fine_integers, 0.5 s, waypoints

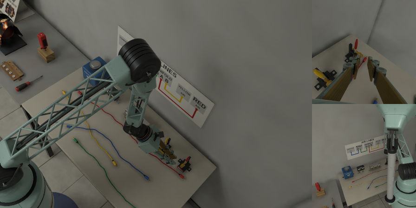R 697 -373 974, 31 -65 -69, -85 -52 10, 26. Base. Camera 46 -584 2455, 48 29 -83, 68 -72 14
69738,-37274,97402,22262,-11867,8722,2608,0,0,0

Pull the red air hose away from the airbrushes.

70384,-35674,88066,21337,-14200,8793,2608,-4,24,1
